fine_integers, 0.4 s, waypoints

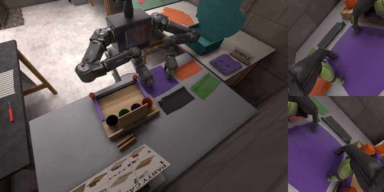R 392 -80 28, -4 1 -100, 98 20 -3, 79, tips 15 -1 125, 25 93 127, 7 94 126, -10 41 64, -22 40 58. L 399 95 24, -4 0 -100, -96 28 3, 75, tips 15 -2 126, 26 -91 127, 7 -92 127, -10 -40 64, -21 -39 58. Base. Camera 874 -416 725, -47 30 -83, 53 85 1
39235,-8028,2752,-19598,-24074,178,7948,1502,-112,12505,2512,9253,12674,704,9420,12633,-1024,4096,6417,-2183,3970,5757,39923,9545,2362,18646,-24941,-357,7458,1525,-200,12624,2557,-9130,12731,696,-9187,12688,-984,-3966,6372,-2124,-3933,5751,0,0,0

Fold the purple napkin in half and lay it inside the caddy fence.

39410,-8055,2739,-19461,-24291,121,9034,1477,-603,12402,2362,9937,12550,643,9952,12512,-1024,3998,6573,-2166,3974,5862,39902,9569,2377,18846,-24850,-355,8903,1529,543,12465,2362,-9885,12590,584,-9941,12522,-983,-4062,6580,-2090,-3948,5939,2,1,0
